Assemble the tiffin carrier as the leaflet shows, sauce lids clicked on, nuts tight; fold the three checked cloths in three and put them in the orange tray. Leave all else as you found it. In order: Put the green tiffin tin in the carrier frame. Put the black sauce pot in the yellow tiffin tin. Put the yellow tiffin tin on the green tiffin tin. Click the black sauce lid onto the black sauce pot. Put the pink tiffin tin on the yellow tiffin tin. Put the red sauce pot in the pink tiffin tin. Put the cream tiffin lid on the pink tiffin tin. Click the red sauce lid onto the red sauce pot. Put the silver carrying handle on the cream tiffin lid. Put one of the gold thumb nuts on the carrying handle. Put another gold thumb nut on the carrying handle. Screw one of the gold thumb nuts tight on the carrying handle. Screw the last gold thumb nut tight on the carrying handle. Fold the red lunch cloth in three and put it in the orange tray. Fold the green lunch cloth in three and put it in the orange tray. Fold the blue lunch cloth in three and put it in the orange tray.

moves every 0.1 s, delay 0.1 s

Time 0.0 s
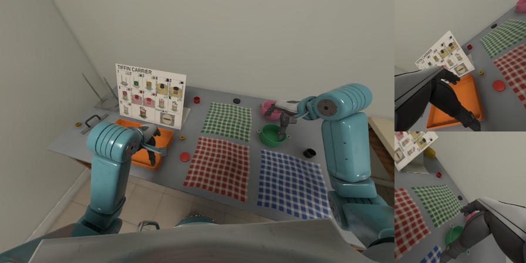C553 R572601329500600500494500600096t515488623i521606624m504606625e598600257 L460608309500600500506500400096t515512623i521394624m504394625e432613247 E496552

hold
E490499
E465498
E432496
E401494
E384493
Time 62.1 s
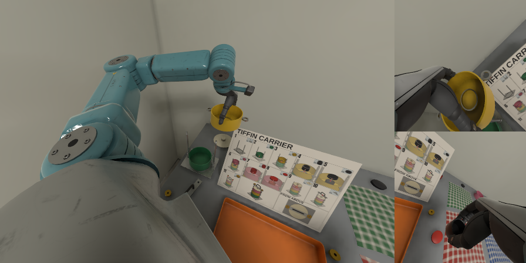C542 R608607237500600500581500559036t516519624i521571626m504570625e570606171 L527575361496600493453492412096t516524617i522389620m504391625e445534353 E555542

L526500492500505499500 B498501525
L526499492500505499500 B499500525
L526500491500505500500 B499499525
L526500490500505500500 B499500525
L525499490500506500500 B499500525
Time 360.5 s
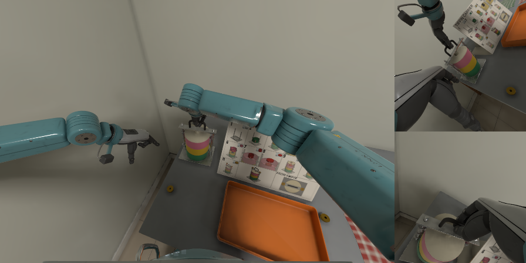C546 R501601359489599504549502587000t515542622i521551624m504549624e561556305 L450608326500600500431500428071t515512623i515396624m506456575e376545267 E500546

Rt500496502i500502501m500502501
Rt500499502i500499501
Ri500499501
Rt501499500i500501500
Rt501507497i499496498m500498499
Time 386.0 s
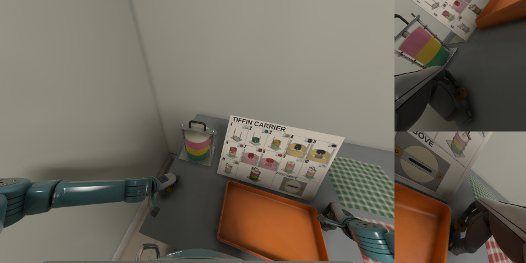C546 R630658281501600499569500572018t517523607i517570607m506544575e637548236 L470658309500600501438500422019t517477607i517430608m506456574e392579271 E500546

Ri500495500 Li500505500
Rt500502500i500495500 Lt500498500i500505500
Rt500503500i500500501 Lt500497500i501505500
Rt500500499i500499500 Li501505500
Rt500502499i500497499m500500497 Lt500499499i500501499
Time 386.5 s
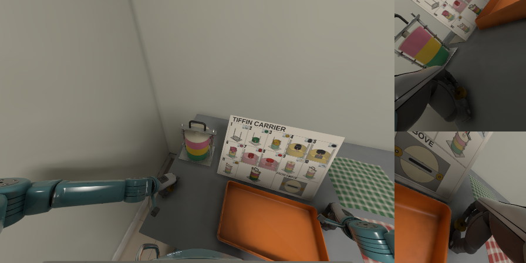C546 R630658281501600499569500572015t517525607i517566608m506544575e637548236 L470658309500600501438500422014t517475607i518435608m506456574e392579271 E500546

R501501500i501496498 Lt500497498i500503498m500500497
Rt501504499i501496498m500500497 Li500502498
Ri501496499m500500497 Lt501496499i501504499m500500497
Rm500500497 L500501500t500497499m500500497
R500501500m500500497
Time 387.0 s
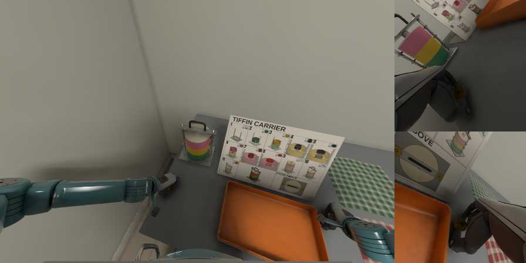C546 R630659281501600499569500572013t517526606i518565607m506544570e637548236 L470658309500600500438500422013t518473606i518435608m506456571e392579271 E500546

Rm500500497 Lm500500497
hold
Rm500500497 Lm500500497
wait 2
R500497500 L500497500m500499498
R500494500 L500494499
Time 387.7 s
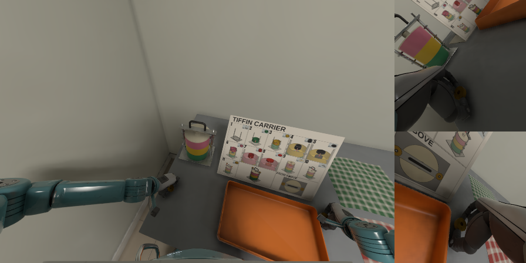C546 R631659281501600500569500572013t518527606i518565608m506544565e637548236 L470658309500600501438500422012t517473606i518435608m506456566e392579271 E500546

R500492500 L500491500
R500491500 L500491500
R500488500 L500490501
R499484499 L500489500
R496476498 L499485501
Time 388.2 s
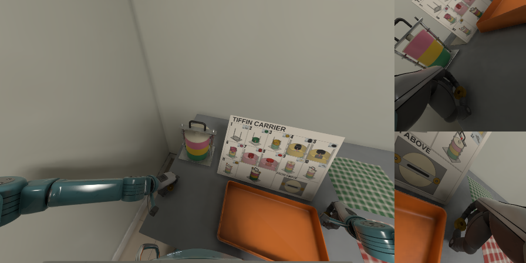C546 R630653281501600499569500572013t518527606i518566608m507544565e638544231 L470654309500600501438500422013t517473606i518435608m506455564e390576271 E500546

R491470499 L500480501
R479471499500496501500 L499476505
R467475500500492501500 L499474509
R460482504501490500500 L498474512499499499500
R458487507501490500500 L498474513e497482508
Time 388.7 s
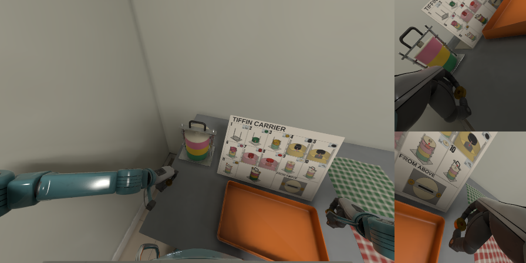C546 R622641280500600499565500576013t518527606i518566608m507544565e637539223 L470644311500600501438500422013t517473606i518435608m506455564e388572273 E500546

R457493511500490501500 L498474514500499500500
R456496514500490501500 L499474515
R456498515500490500500 L499475514
R456498515500490500500 L498474514
R456498515500490500500 L498474514500499500500
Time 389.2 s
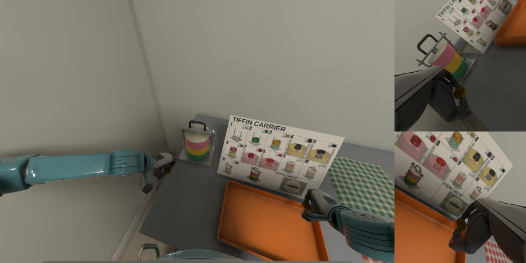C546 R599636286500600500550500587013t518527606i518566608m507544565e638545234 L469630318500600500439500421013t517473606i518434608m506455564e387563276 E500546

R455498515500490500500 L498475515
R456497515500491500500e488520542 L499475515499499500500
R456496516500491501500 L500475516
R457494517500493501500 L502476517500499500500e504485509
R457493517500494500500 L503478519e506486510
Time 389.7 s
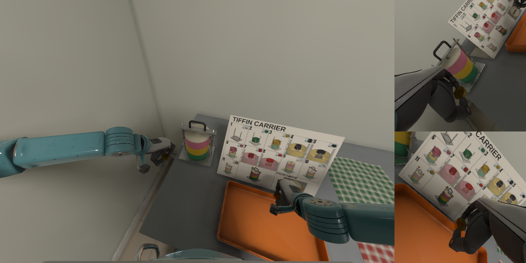C546 R576635294500600500534500594013t518527606i518566608m507544565e632556254 L468617326500600499440500420013t517473606i518434608m506455564e387556279 E500546

R457492517500495500500 L505480520500498500500e508488511
R457491518500495500500 L507482522
R458491518500495500500 L508483523500499500500
R458491518500495500500e467509536 L509484522500499500500
R458491518500496500500e465506534 L509484523501498500500
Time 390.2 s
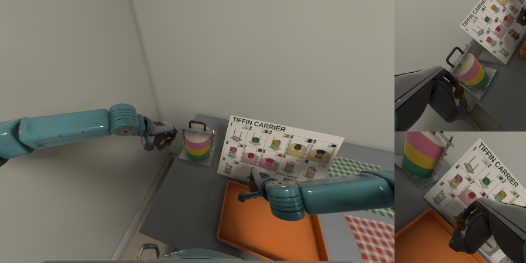C546 R551631304500600500524500597013t518527606i518566608m507544565e614565279 L472606338500600499442500419013t517473606i518434608m506455564e393550287 E500546

R458490518500496500500e465504531 L509484523501498500500t500499499i500506497
R459488519500495501500e466501526 L509486524500498500500
R462485520500494501500e469496523 L510489524
R467478522500495500500 L511491526
R472472523501495500500 L511495526
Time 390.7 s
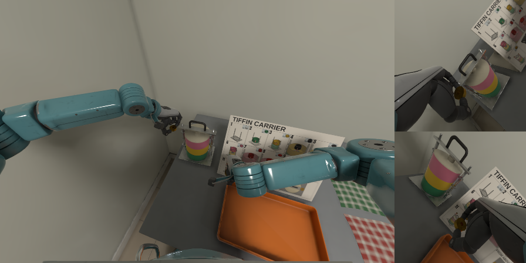C546 R531625312500600500516500599013t518527606i518566608m507544565e600565291 L476599349500600499444499417013t518473607i517435608m506455564e399547292 E500546

R478467524501495501500t499501499i501495497m500501499 L511498527
R482465525500495501500 L510501526
R484464526500494500500e489476511 L509506521
R485466527500494500500e489476510 L506511515
R489470532500495500500e493480507 L503513509
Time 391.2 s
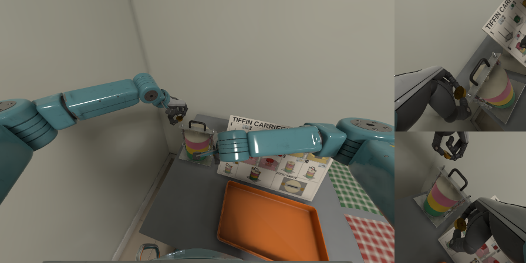C546 R519608325500600500507500600013t517526606i518565607m506545564e591556298 L481598362500600499444499417013t518473607i517435608m506455564e410547298 E500546

R495476537e494484505 L501511504
R502485542e497489503 L500506502
R507493543e500495501
R510500539e500499500
R509505532e499501500
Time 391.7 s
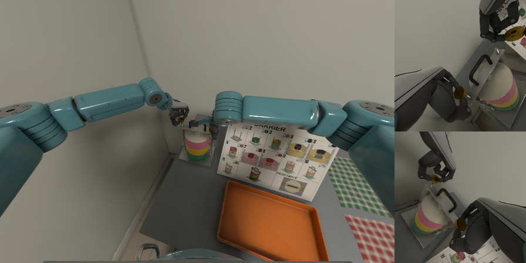C546 R518598345500600499502501600013t517526606i518565607m506545564e588549301 L482603365500600499444500417013t518473607i517435608m506455564e413549299 E500546

R506511520501499500500e499504500
R503514509
R502509503
R501503501
hold
